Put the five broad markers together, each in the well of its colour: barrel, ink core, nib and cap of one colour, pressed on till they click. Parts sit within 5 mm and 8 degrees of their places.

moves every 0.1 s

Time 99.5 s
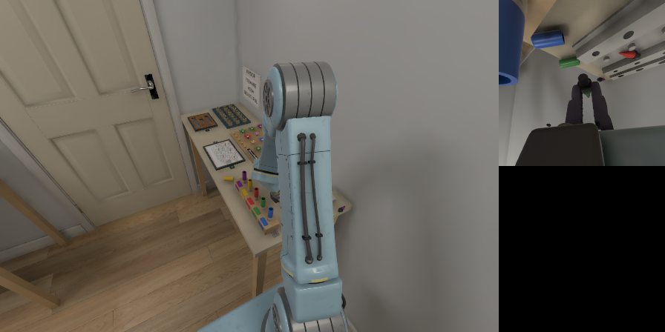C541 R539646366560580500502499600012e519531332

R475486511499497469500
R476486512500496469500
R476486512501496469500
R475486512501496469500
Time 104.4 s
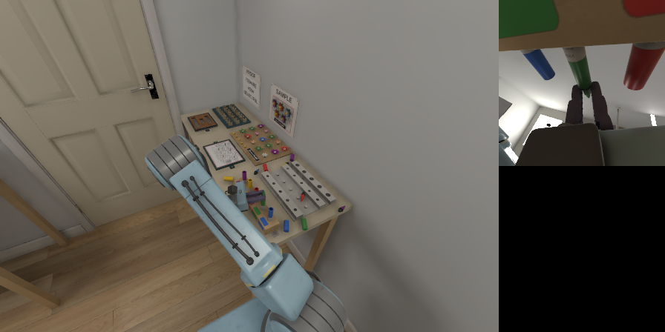C541 R514639371598481512488501599012e460571338

R500507500
R500504500500500500510
R499501500500500500508
hold
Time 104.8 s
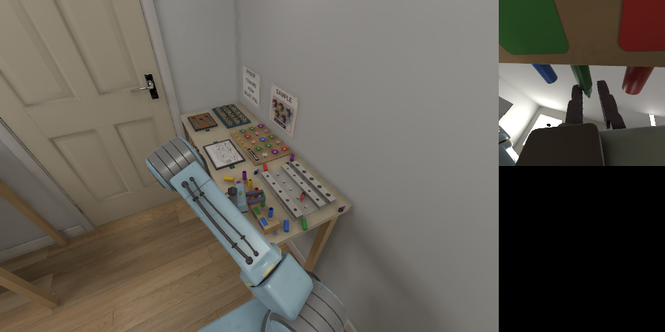C541 R514640371597481512488501599020e459573339

R500500500
R500499499
R495494498
R490488497
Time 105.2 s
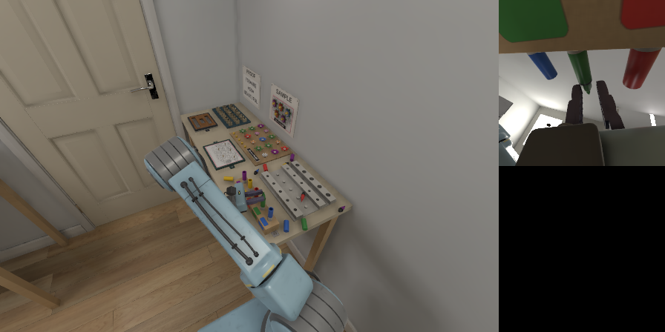C541 R512638370598481512488501599020e459572338

R489486499500499502500
R491488504500497505506
R494493512498494510500
R496498520497491515500
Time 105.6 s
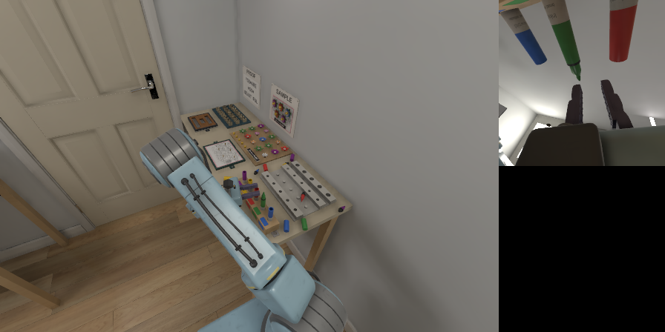C541 R509634373598492518482501598026e461564334

R499503528495488520500e532469505
R501506533493485524500
R502508535492484526500
R502510535490484526500
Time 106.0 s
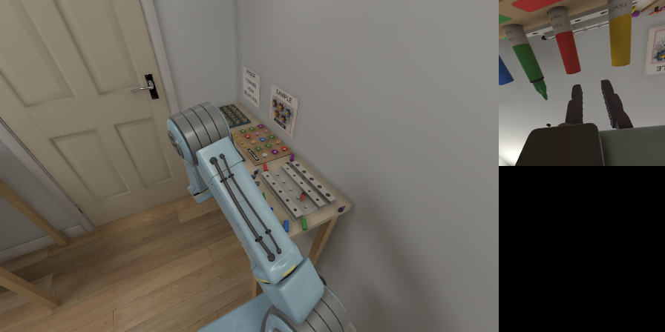C541 R509637387588529537461501592026e476551336

R502511535488484525500
R502511535487484525500
R502511534485484524500
R502512534484484523500
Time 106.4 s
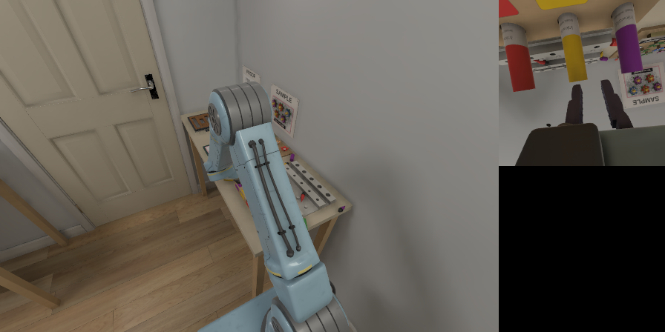C541 R509642402562565545440501580026e496542339

R502512532483485521500
R502512530483485520496
R502511526484486517500
R503510523485488514500
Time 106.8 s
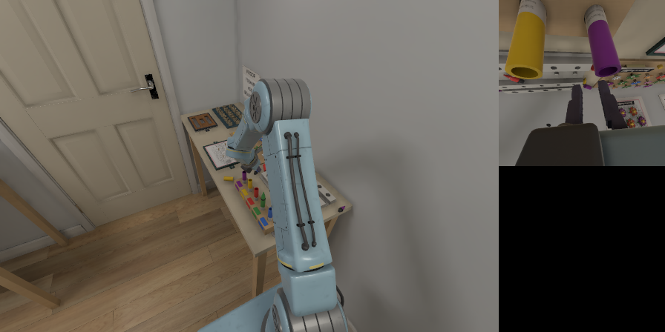C541 R510647414533587536425501566022e514541345

R502510520486489513500
R502510519486490512500
R502511519485490511500
R501513518485490510500
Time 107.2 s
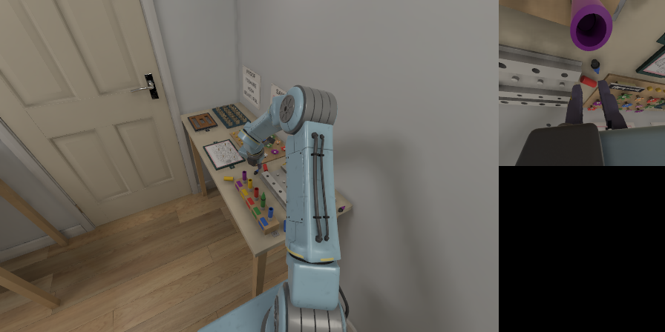C541 R510651422513597520415500553022e531549354

R502515517485490509500
R502517515487491507500
R501516511490494505500
R501512506494496503500
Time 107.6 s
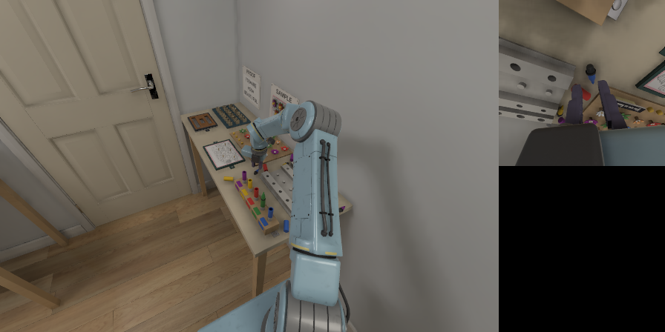C541 R511657428502600504410500544022e539562363

R500508503
R500506501
R500503500500500500500
hold
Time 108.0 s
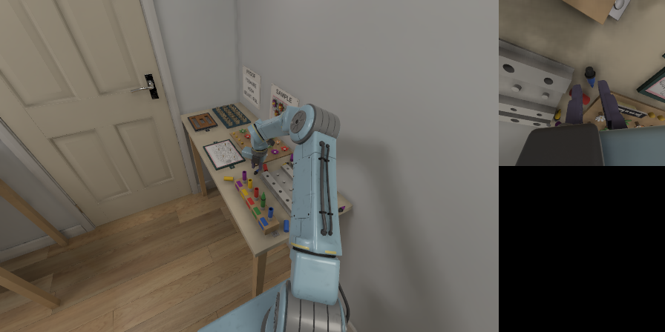C541 R511659429502600503410500543022e540565365

hold
hold
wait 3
R500505504
R501510508500501500500
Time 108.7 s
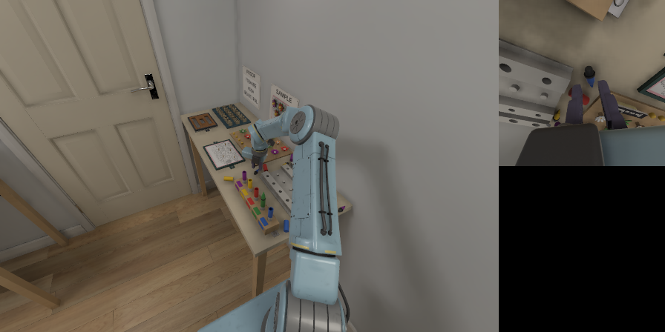C541 R511661430502600503410500543022e540566365

R501515506
R500516502
R500513500
R500508501
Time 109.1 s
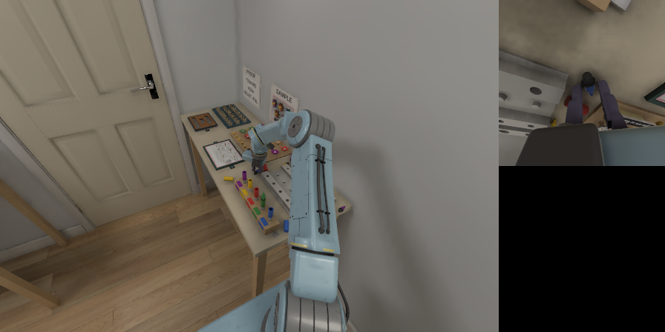C541 R511666431502600503410500543022e539571367

R499503501
R497501501
R497500501
hold
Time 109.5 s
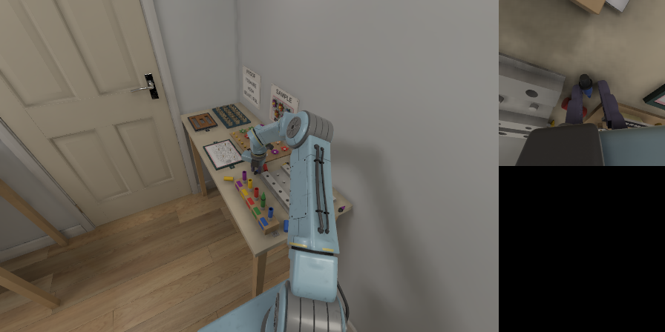C541 R510667431502600503410500543022e539571368

hold
R500500500500500500486
hold
hold
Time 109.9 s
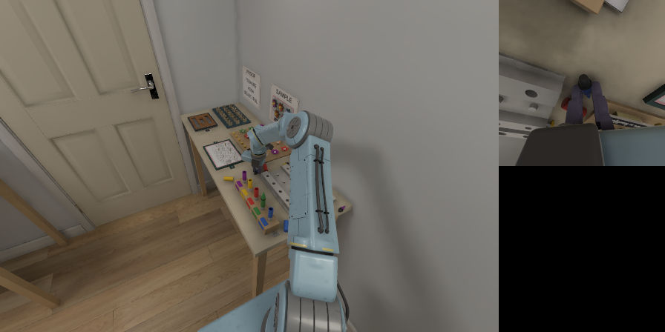C541 R510667431502600503410500543013e539571368

hold
hold
hold
R500500500500500500490
hold
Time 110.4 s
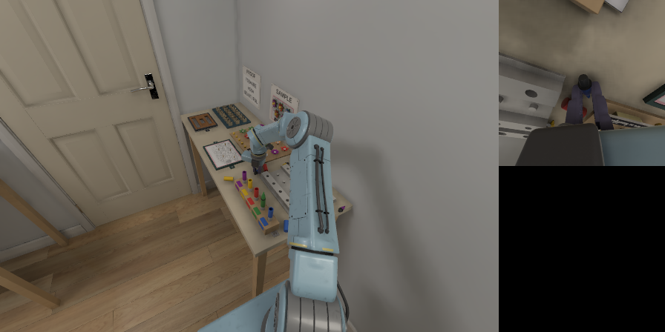C541 R510667431502600503410500543012e539571368

hold
hold
hold
R500491499
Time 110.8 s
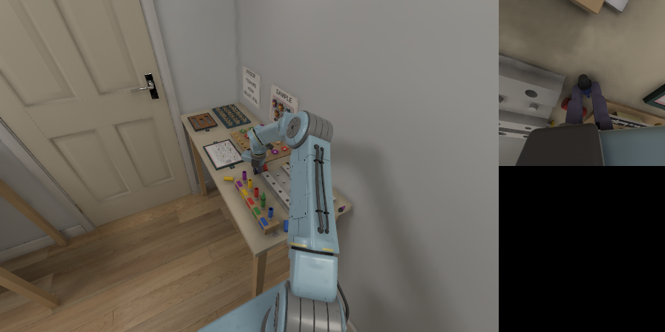C541 R510667431502600503410500543012e539571368

R501481498501501500500e504488493
R501472495504502499500e503478488
R502468490507504497500
R502465483511507494500
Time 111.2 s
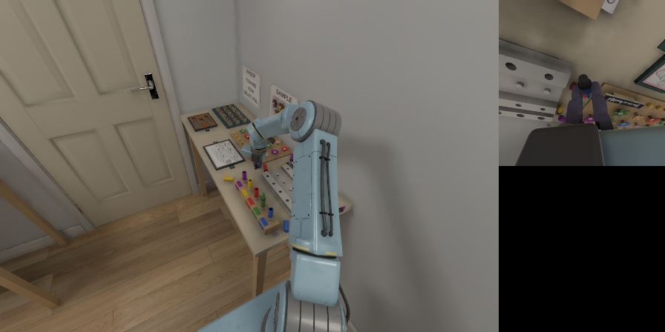C541 R511654428505599511412499548012e539562363

R503467477514510491500
R503472475515511490500
R503476474515511490500
R504481475514510489500
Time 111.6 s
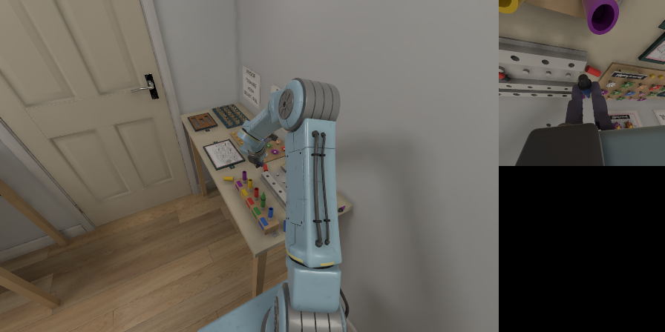C541 R512643417522593530421500561012e529543348

R504483474514510488500
R504485473514511487500
R505485470514513486500
R505485467515514483500e468491479
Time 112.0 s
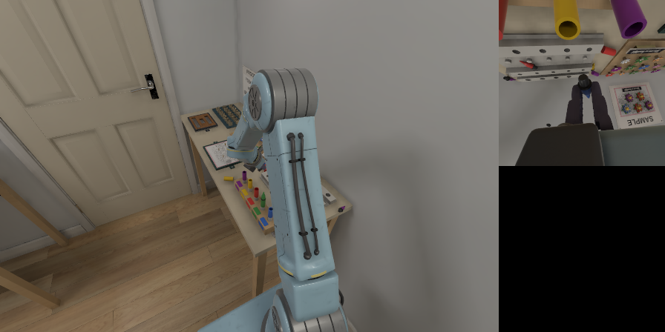C541 R515636405545579542432500573012e514534336

R506485462516515480500e468495483
R506485459517516478500
R506485458516516477500
R505487458514516476500
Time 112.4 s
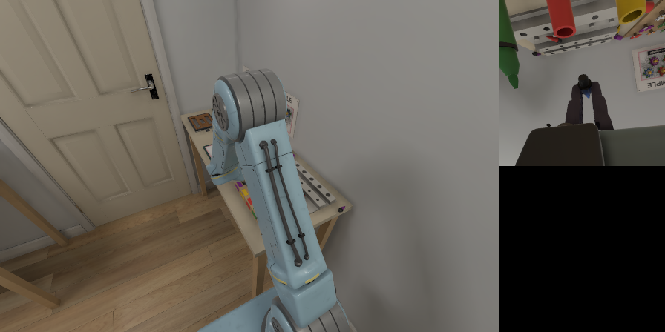C541 R518630387576549544450499587012e500534329

R505489456512517475500
R504491456511517474500
R504494455509517473500
R503499457507516474500
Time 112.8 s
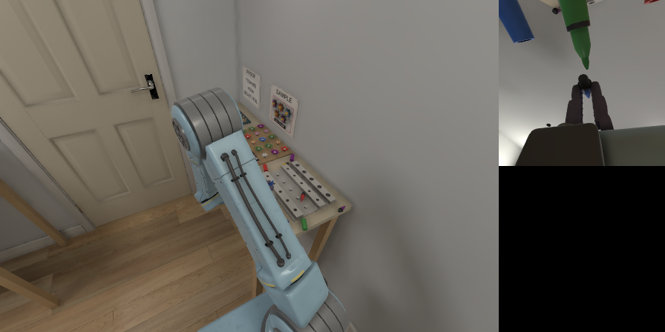C541 R520626368595510528472500596012e482542329

R502504460506515476500
R501511469504512481500
R500516477502509486500
R500517487501506492500
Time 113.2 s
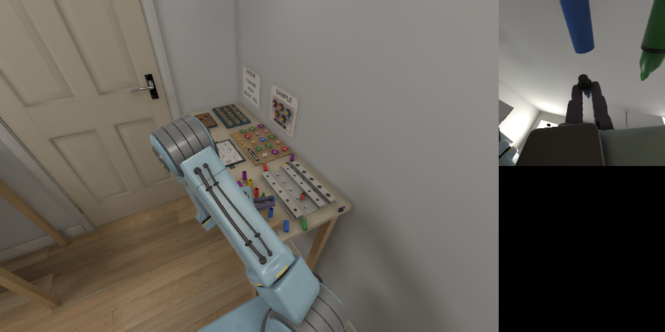C541 R521631356598485514486500599012e468557334

R500515493
R500510498500501499500
R500506499
R500503500
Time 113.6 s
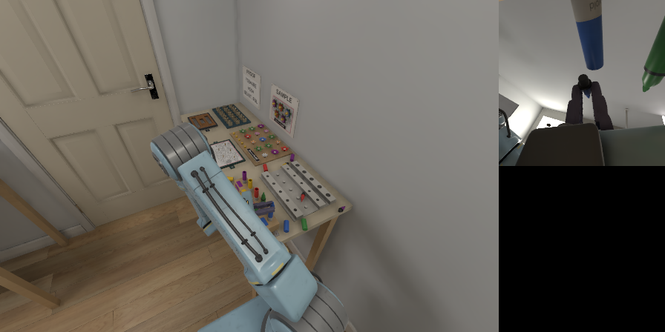C541 R520634355598483512488500599012e465563337

Re503500503
hold
hold
hold
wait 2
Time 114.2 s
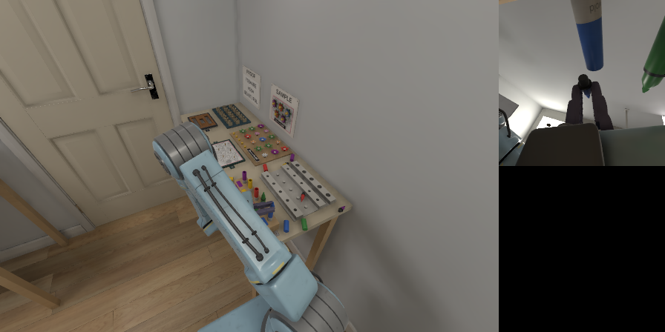C541 R520634355598483512488500599012e466563338

R499502506
R499504511499500499500
R499504510
R499504505
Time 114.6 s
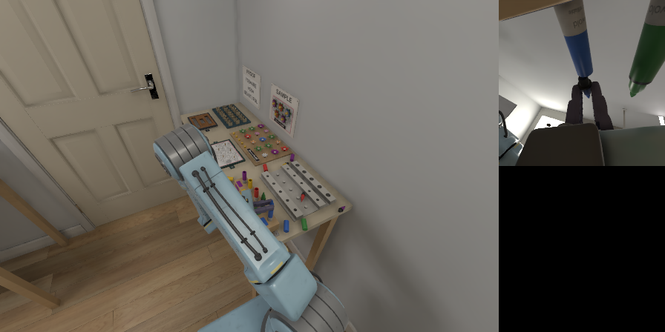C541 R520636359598482512488501599012e465565339

R500503502499500500500
R500504501
R500504500
R500505500
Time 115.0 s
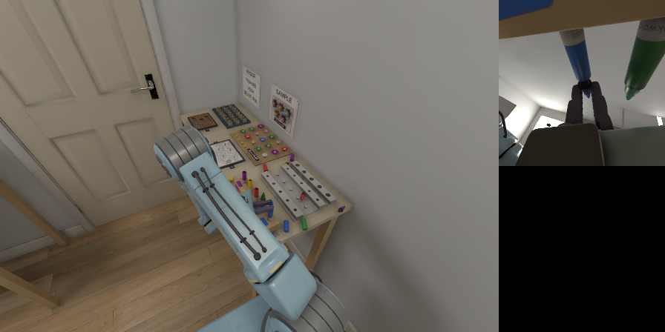C541 R520637359598482512488502599012e465566340

R500506500
R500506500
R499507500
R499508500
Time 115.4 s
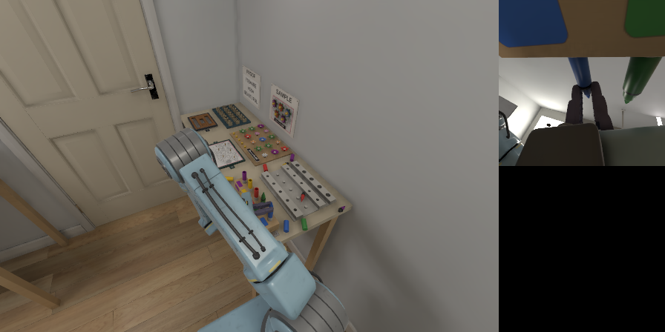C541 R520640359598482512488502599012e464569341

R499508500
R499509500
hold
hold
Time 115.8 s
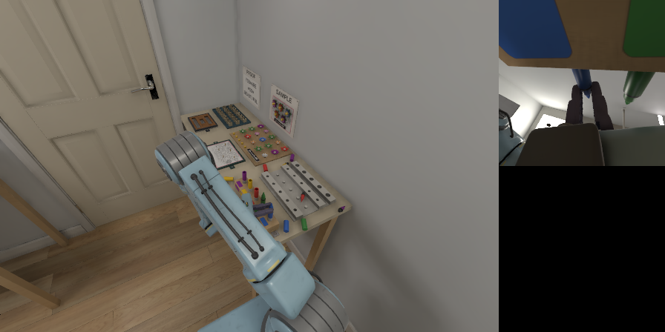C541 R520641359597480512488500599012e463571342

R499503501
R500498501
R500495501
R500492500
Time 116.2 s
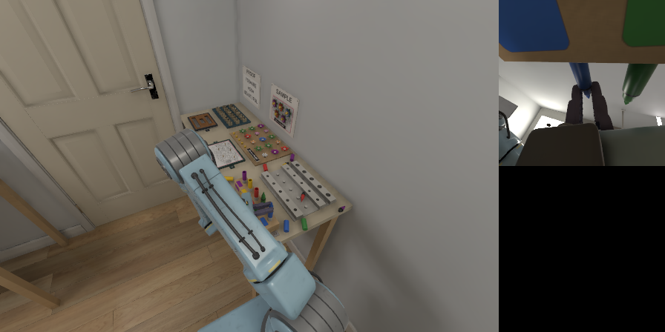C541 R520640359598482512488502599012e464568341

R500494500
hold
hold
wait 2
R500503500
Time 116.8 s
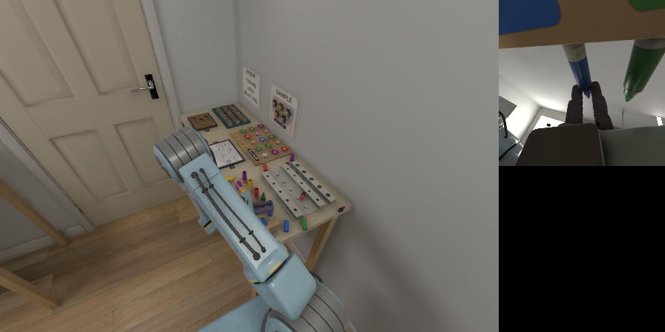C541 R520638359598482512488502599012e464567340

R500507500
R500506500
R500503500500500500510
R500501500500500500508
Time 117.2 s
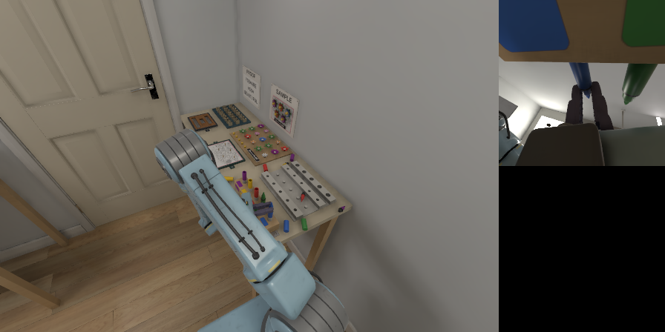C541 R520640359598482512488502599014e464569341

hold
hold
R499499499
R495494498
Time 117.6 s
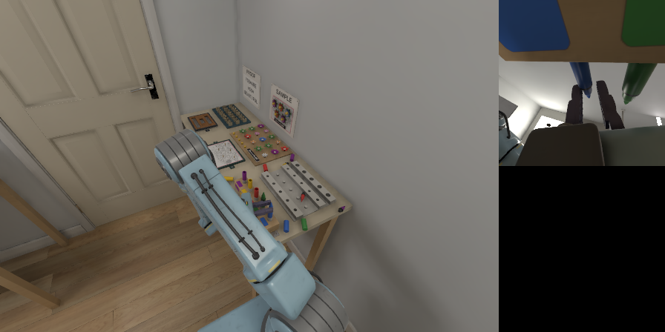C541 R520640359598482512488502599020e464569341

R491488496
R490482496
R491478498500501501508e506478486
R495476499500504504500
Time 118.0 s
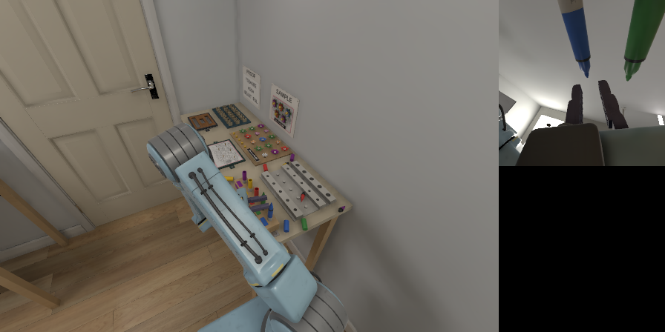C541 R516631358598484511489502599028e464562335

R500477499500508507500
R505482498500513511500
R509488498500517515500
R512496498502520518500
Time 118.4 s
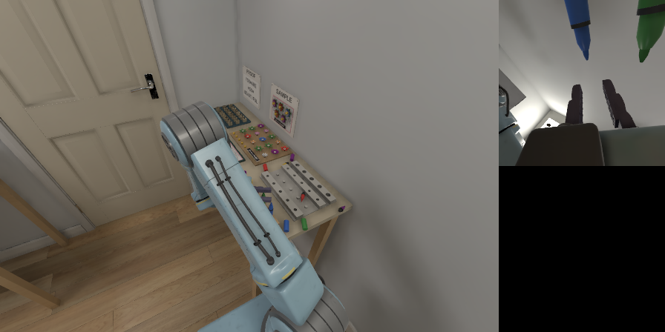C541 R518625357599502490510501600028e475549333

R514502498503522519500
R514506499505523520500
R515509499507523520500
R515512499509523519500
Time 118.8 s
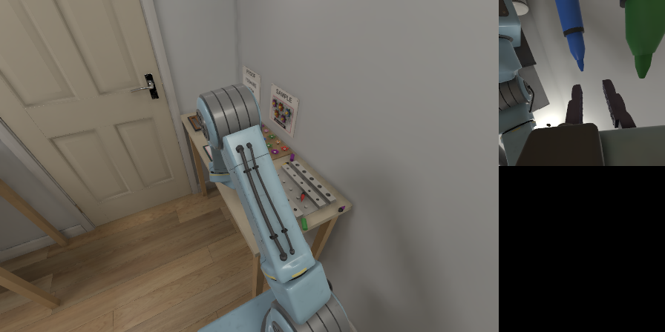C541 R524628356586532459543501590028e491542336

R514513500510523519500
R514514500512523518500
R514515501514523516500
R514517501515524515500
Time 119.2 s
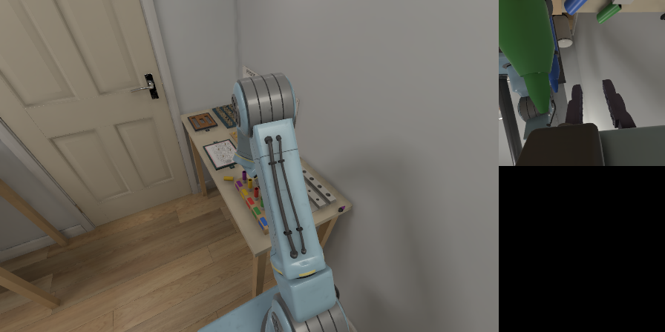C541 R530634356556560443571500570028e506538338

R514517502516523514500
R514517503517523512500
R514517504519523511500
R515517504520523509500
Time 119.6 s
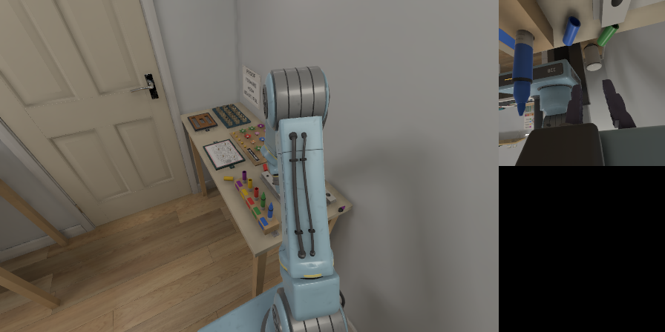C541 R536642358524582448591500542028e519534337

R515518504520523508500
R515520506520522506500
R516522506520522504500
R514522505518519502500
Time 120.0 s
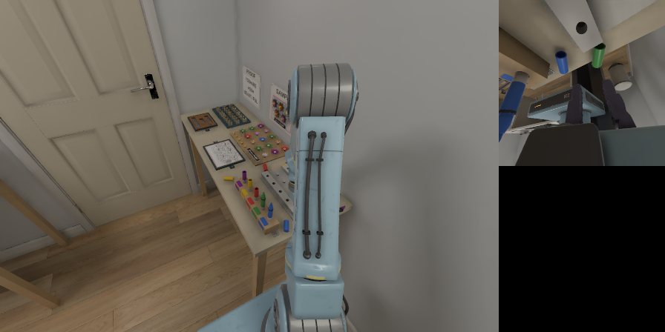C541 R543651360503595470600500509028e529532335

R511520504514515501500
R507516503509510500500
R504513502506505500500
R501509501503502500500
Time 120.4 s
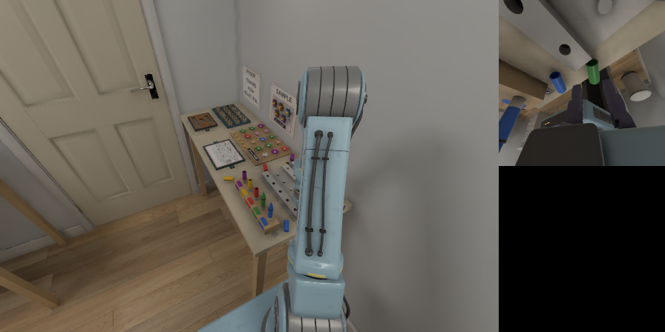C541 R545657361499598482600500496028e533534336

R501505500
R500502500
hold
hold
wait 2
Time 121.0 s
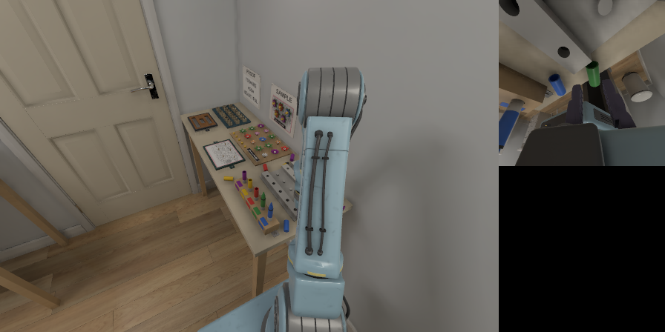C541 R545658361499598482600500496028e534534337

R502505496
R504510492
R503515494
R501517497
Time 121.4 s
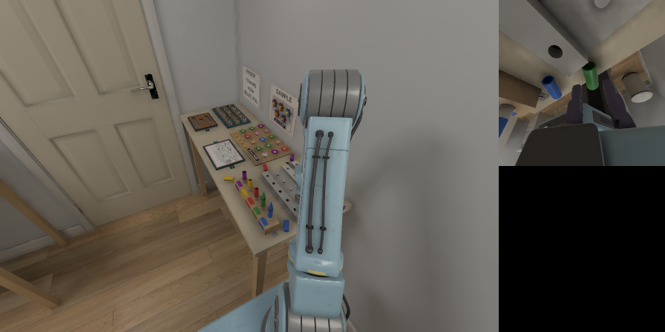C541 R546662359499598482600500496028e535536340

R500514500
R501508500
R502503500
R503501500
